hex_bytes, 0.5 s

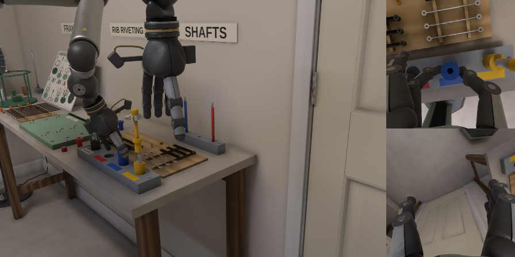R -55 191 633, 0 100 0, -33 0 94, 126, tips 0 -75 145, 23 74 147, 0 74 147, -23 74 147. L -228 392 984, 31 93 21, 48 4 -88, 25, tips 0 22 145, 23 -78 145, 0 -21 146, -23 -78 145. Base. Camera 465, -1 32 95, 100 4 0

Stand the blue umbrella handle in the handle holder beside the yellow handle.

8008008008008008000008008008008008008008008008008008008007B57FE8B0800800800C628008B48348008008008006FC855800800800800800800
